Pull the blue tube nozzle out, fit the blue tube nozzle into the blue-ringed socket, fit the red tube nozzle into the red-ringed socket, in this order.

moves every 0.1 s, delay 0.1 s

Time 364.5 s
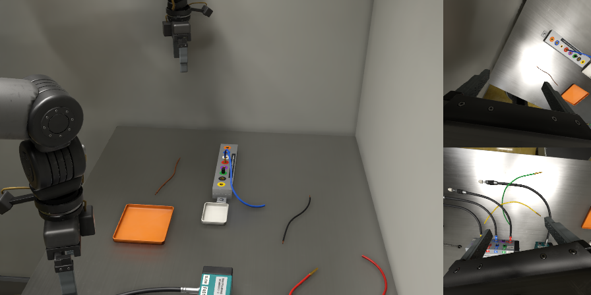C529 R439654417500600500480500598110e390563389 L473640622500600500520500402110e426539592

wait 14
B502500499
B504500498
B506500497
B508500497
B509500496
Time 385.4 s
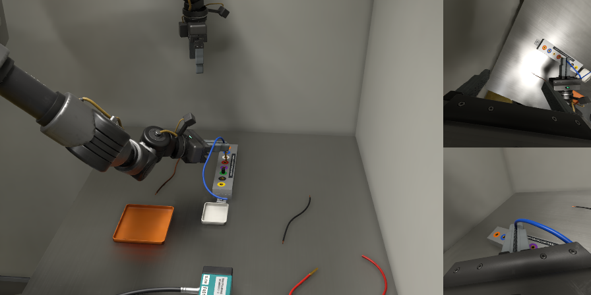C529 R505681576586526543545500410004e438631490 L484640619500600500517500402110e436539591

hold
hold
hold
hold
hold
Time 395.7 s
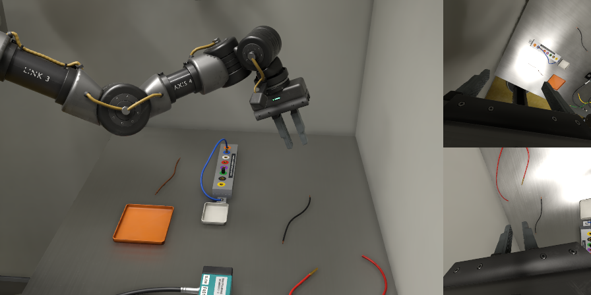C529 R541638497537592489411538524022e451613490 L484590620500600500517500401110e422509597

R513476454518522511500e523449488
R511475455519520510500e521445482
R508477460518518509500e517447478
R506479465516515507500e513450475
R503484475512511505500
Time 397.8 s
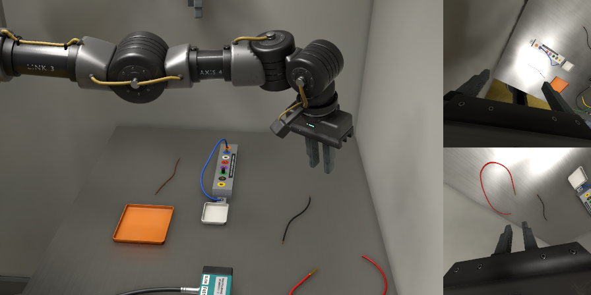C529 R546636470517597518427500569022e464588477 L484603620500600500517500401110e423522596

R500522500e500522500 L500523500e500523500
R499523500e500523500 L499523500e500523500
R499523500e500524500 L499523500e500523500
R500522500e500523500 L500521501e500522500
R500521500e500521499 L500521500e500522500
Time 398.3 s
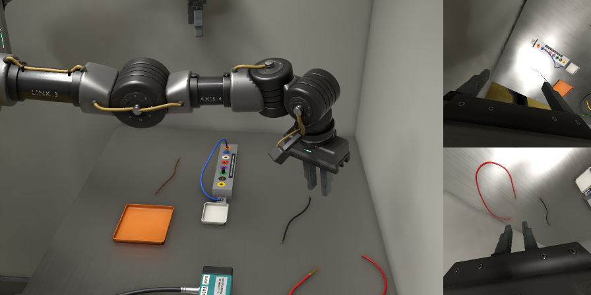C529 R546648469517597518427500569022e464600477 L484615620500600500517500402110e423534596

R500522500e500522499 L500522500e500522500
R500522500e500522500 L499522500e500522500
R499521500e500522500 L500521500e500522500
R500520500e500521500 L500520500e500521501
R500520500e500521500 L500521500e500521501
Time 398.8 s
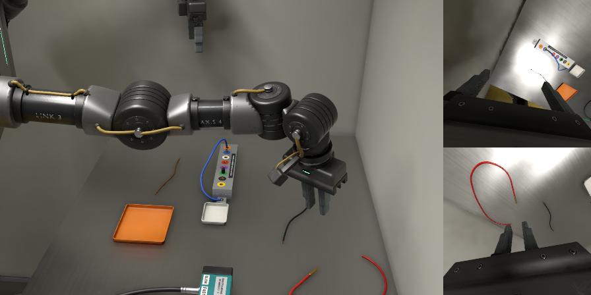C529 R546659469517597518427500569022e464611477 L484626620500600500517500401110e423545596

R500522500e500522499 L499522500e500522500
R499523500e500523500 L499523500e500523500
R499524500e500524500 L500524500e500524500
R500523500e500523500 L500523500e500523501
R500522500e500523499 L500522500e500523500
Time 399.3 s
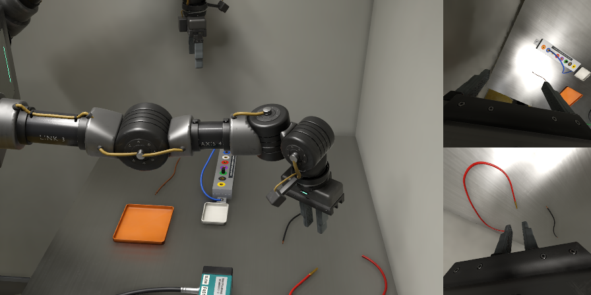C529 R546670469517597518427500568022e464623477 L484637620500600500517500402110e423556596

R500523500e500523499 L500523500e500523500
R500523500e500523500 L500523500e500523500
R500523500e500523500 L499523500e500523500
R500521500e500522500 L500521501e500523500
R500521500e500522500 L500521500e500522500
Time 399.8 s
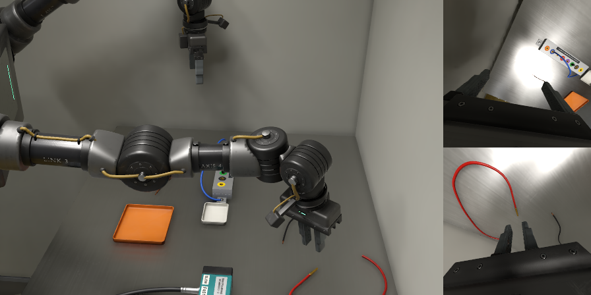C529 R546682469517597518427500569022e464634476 L484649620500600500517500401110e423567596

R499521500e500522500 L500521500e500522501
R499519500e500521500 L499519500e499521501
R500515501e500518500 L500515500e498518502
R500509501e500512499 L500510500e498512502
R500505500e500506500
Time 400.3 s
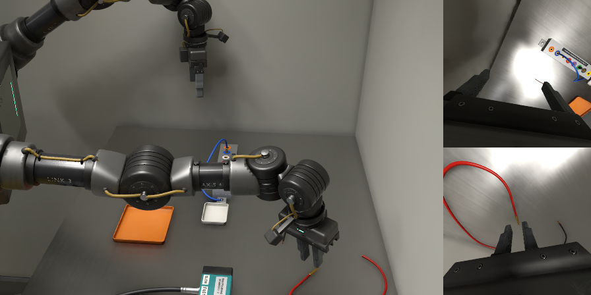C529 R546692470517597518427500568022e464644477 L484658620500600500517500401110e423578596

Re500501499 L499502500
hold
hold
hold
hold
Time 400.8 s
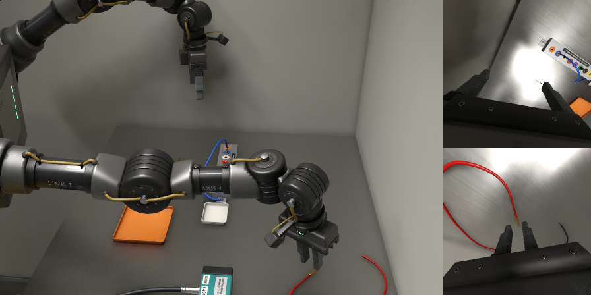C529 R546693469517597518427500569022e464646476 L484660619500600500517500401110e423579597

R499502500
R499505500500500501500
R499509500499501501500
R499511500499501501500
R499512500499500501500
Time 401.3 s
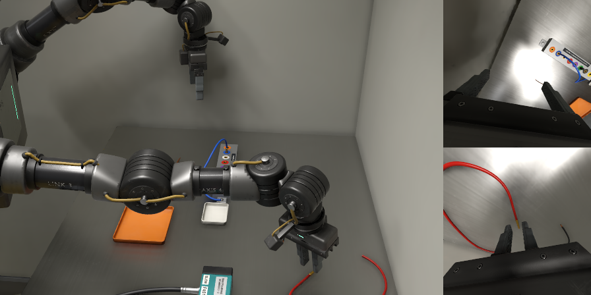C529 R546695469517597517428500569022e464646476 L484660619500600500517500401110e423579596

R500511500499500501500
R500509500
R499508500
R500505500
R500503500
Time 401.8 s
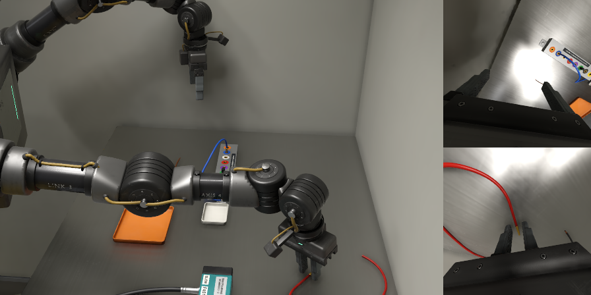C529 R546700469515597516428500569022e464648476 L484660620500600500517500401110e423579596

hold
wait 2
R500501500500500500478
hold
R500500500
hold
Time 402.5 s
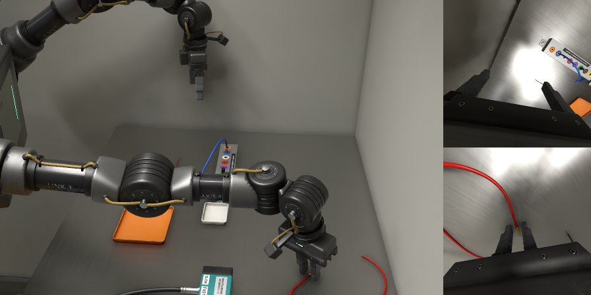C529 R546701469516597516428500569012e464648476 L484660620500600500517500401110e423579596

hold
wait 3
R500497500
R500492500
R500484500
R501478501499498499500
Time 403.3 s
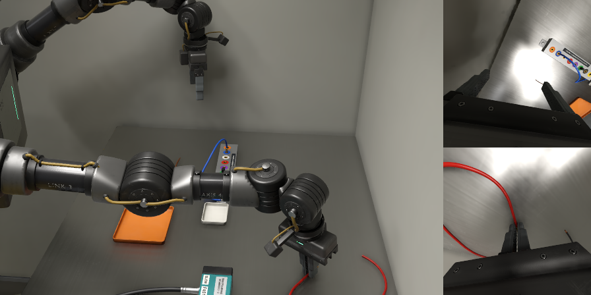C529 R546699469516597516428500569004e464647476 L484660619500600500517500401110e423579596

R504473504498495498500
R507471508496491496500
R511472512493485494500
R513474517490481491500
R514475521487478490500
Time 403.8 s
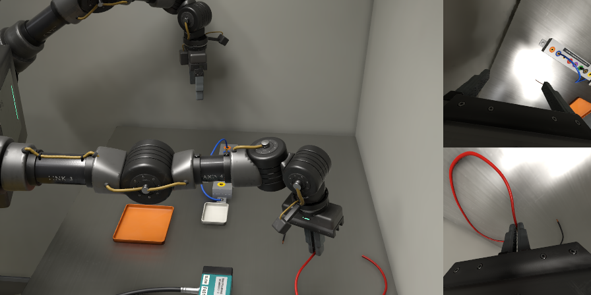C529 R550686473519597512418510557004e464641478 L484660619500600500517500401110e423579596

R512476524486477489500
R509476526484476489500
R505478528484477489500
R501478530482477489500
R497480531481478489500
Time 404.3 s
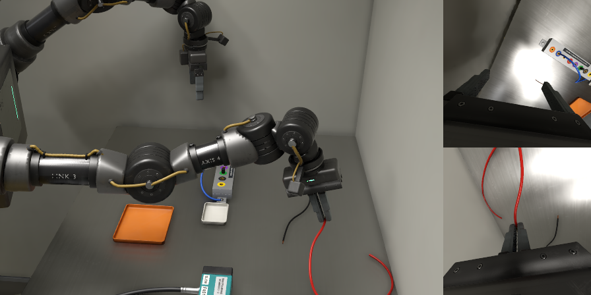C529 R555674485535594497408535515004e464647486 L484660619500600500517500401110e423579596

R492482532480479489500
R489483532480479490500
R485485533480480490500
R483486534480481490500
R479488536479481490500
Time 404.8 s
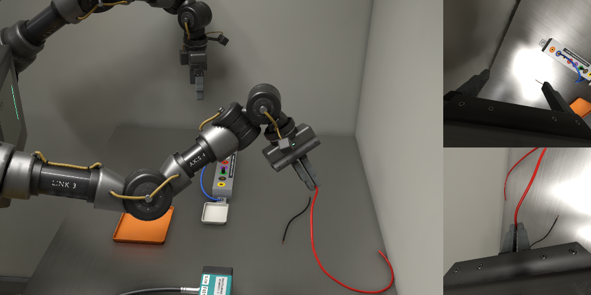C529 R550665502555582481418548468004e461661488 L484660620500600500517500401110e423579597

R477489536479481489500
R474491536479481489500
R472493536480482490500
R471494536480483490500
R469496538481483489500e502496487
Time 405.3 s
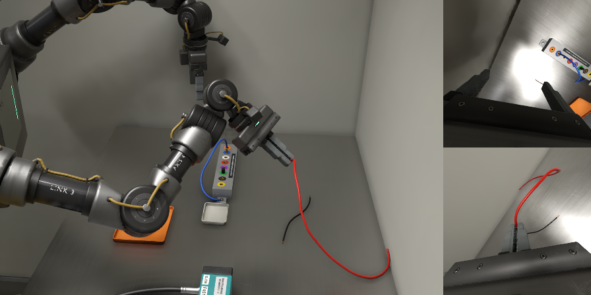C529 R538660520575562476443540428004e459668483 L484660619500600500517500401110e423579597

R468498537482484489500
R467499536484485490500
R466501536485485490500
R466502536486485490500
R465504535488485490500
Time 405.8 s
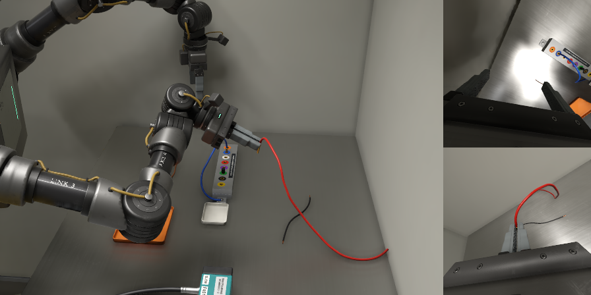C529 R522660540590541483472522407004e460665478 L484660620500600500517500401110e423579597

R465505536490485491500
R465507535492484492500
R464509536493484493500
R464512535494483495500
R465514535495483496500e502491511
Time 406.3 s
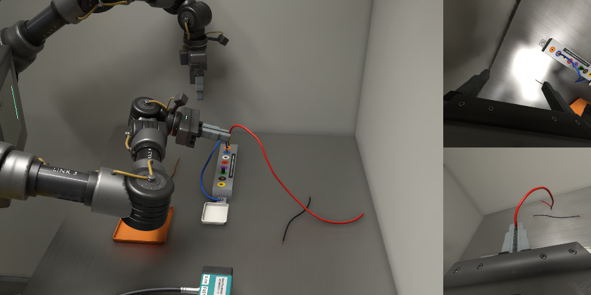C529 R504664558597526502500508400004e462658479 L484660619500600500517500401110e423579597

R468517533495483498500e501495510
R472520530496485499500e500497511
R480525525497488501500e500501508
R489528520498491501500e499500509
R501526513
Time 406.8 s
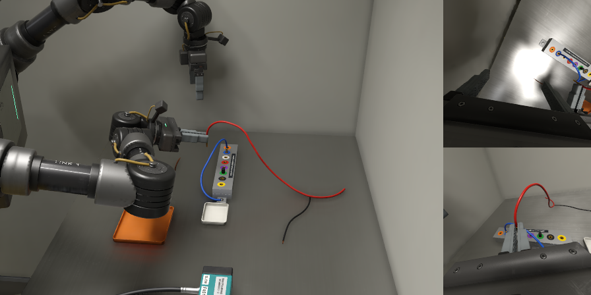C529 R491674573594524525525501403004e462655485 L484660620500600500517500401110e423579597

R510523507
R516518502
R519513500
R519507499
R517505499
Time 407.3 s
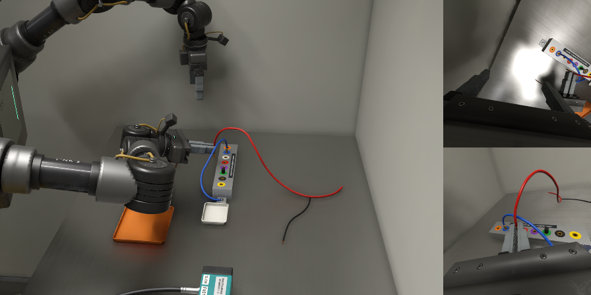C529 R497684576593525527528500404004e462655487 L484660620500600500517500401110e423579597

R514503498
R512501498
R508500499
R505500499
R502500500
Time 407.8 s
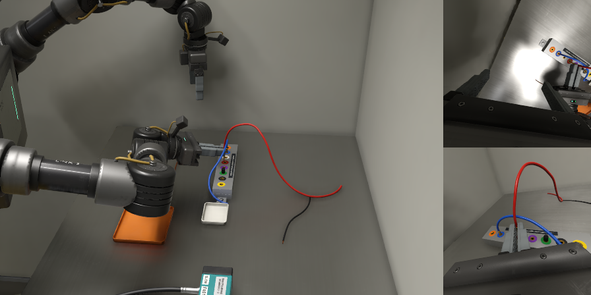C529 R503685575593525527528500404004e462655485 L484660619500600500517500401110e423579597

hold
hold
hold
hold
hold
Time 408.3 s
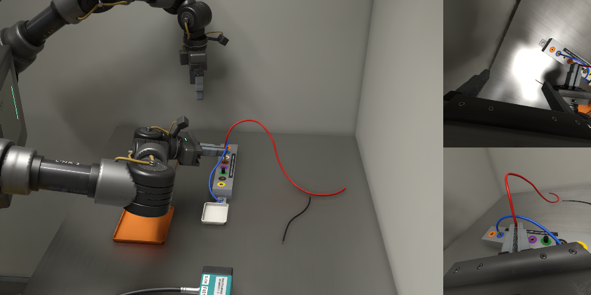C529 R504685575593525527528500404004e463655485 L484660620500600500517500401110e423579597

hold
R500500500
hold
hold
hold
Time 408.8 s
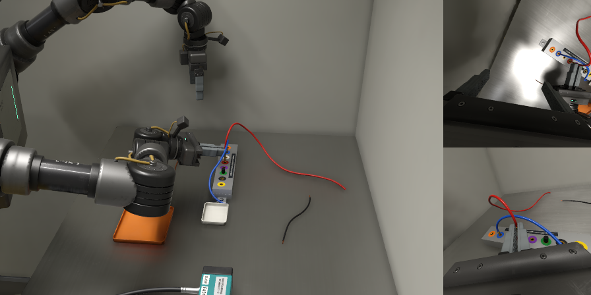C529 R504685575593525527528500404004e463655485 L484660620500600500517500401110e423579597

hold
hold
hold
hold
hold
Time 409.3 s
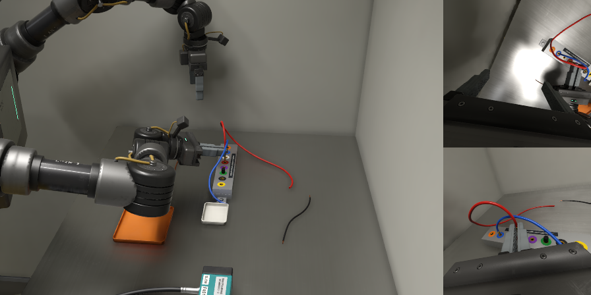C529 R504685575593525527528500404004e463655485 L484660620500600500517500401110e423579597

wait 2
R500501500
R500503500
R500504500
R500505500
R500506500
R499505500
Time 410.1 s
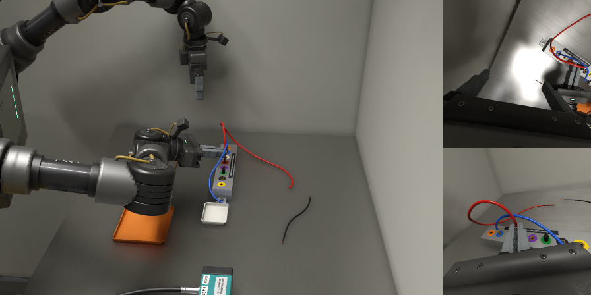C529 R504686575593525527528500404004e463655485 L484660620500600500517500401110e423579597

R499505500
R500506500
R500507500500499500500
R500507500
R500507500
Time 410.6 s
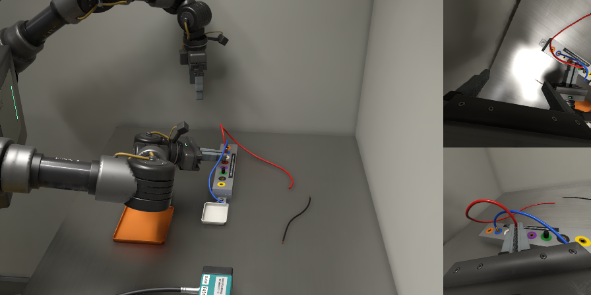C529 R504689575593524527528500404004e463653486 L483660620500600500517500401110e423579597

R500508500
R500509500
R500510500
hold
hold
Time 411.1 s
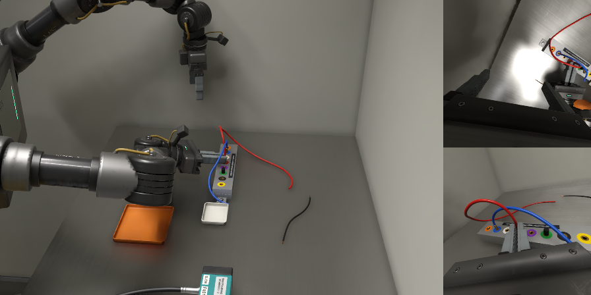C529 R504691575593523528528501404004e463651487 L483660619500600500517500401110e423579597

hold
hold
R500504500
R500501500
R500500500
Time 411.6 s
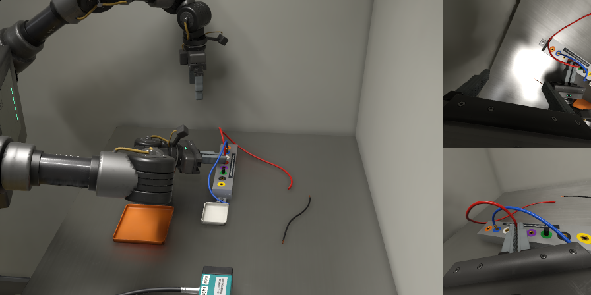C529 R504691575593523528528500404004e463651488 L483660619500600500517500401110e423579597

hold
hold
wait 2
R500499500
hold
hold
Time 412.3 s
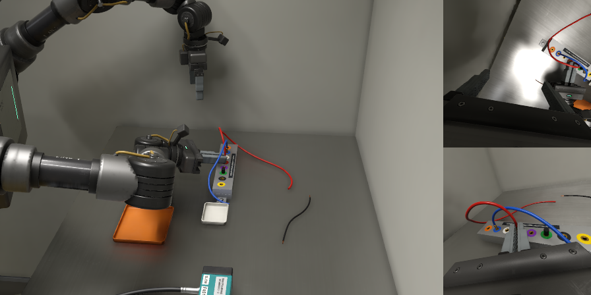C529 R504691575593525528528500404004e463653486 L484660620500600500517500401110e423579597

hold
hold
R499499500500500500517
hold
hold
hold
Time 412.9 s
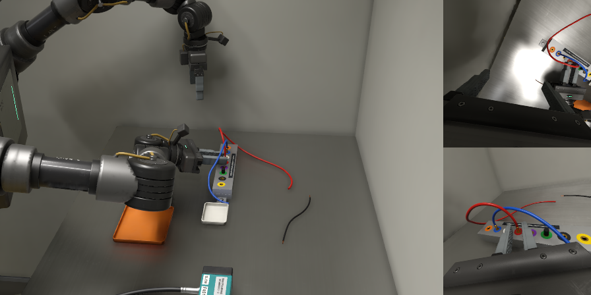C529 R504690575593525528529500404021e463653486 L484660620500600500517500401110e423579597

hold
R498499499
R495498498
R491497497
R486497495
R480495493
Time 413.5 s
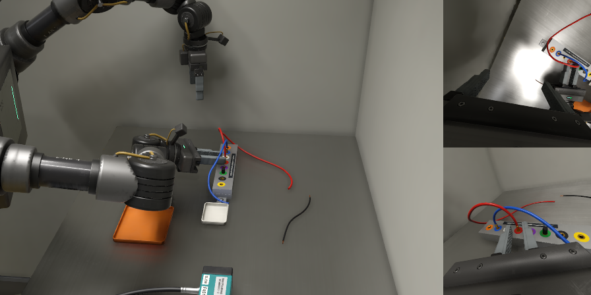C529 R502690574593525528528500404021e463653486 L484660620500600500517500401110e423579597

R476492492
R475488492500501499500
R477481494501500499500e502490500
R482474496502499498500e502486499
R486468495502497498500
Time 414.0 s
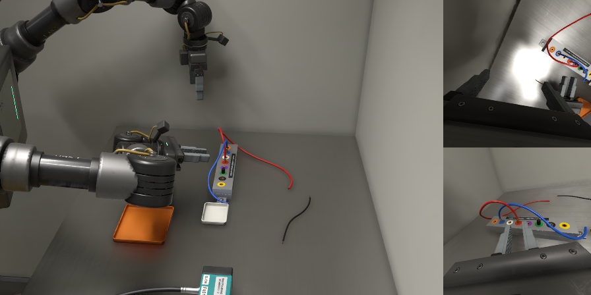C529 R490685571593524528529500404021e463650485 L484660619500600500517500401110e423579597

R487468492502493498500
R487473488500489499500
R486482484498486501500
R488491484498487502500
R490497486498489501500
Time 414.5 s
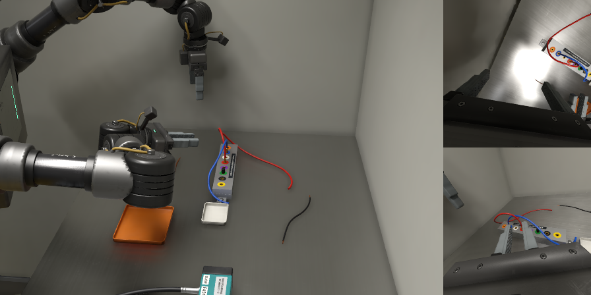C529 R483671567589522540541501409021e464645474 L484660620500600500517500401110e423579597

R494500492499493500500
hold
R499500500
hold
hold
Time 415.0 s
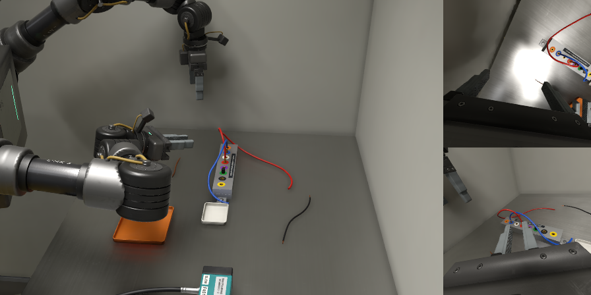C529 R480671563584524549551500414021e463644465 L484660620500600500517500402110e423579597

hold
hold
R500500500
hold
hold
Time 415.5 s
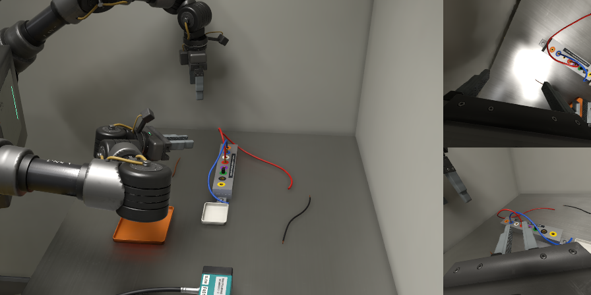C529 R480671563584524549551500414021e463644465 L484660620500600500517500401110e423579597

hold
hold
hold
hold
hold
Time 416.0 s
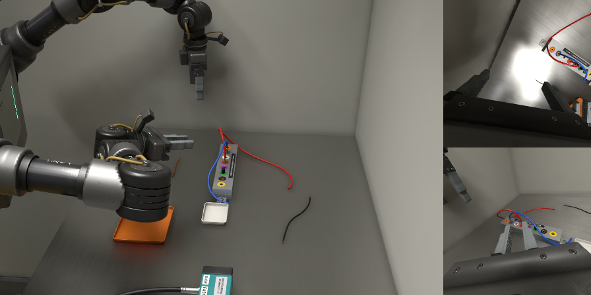C529 R480671563584524549551500414021e463644465 L484660620500600500517500401110e423579597

done
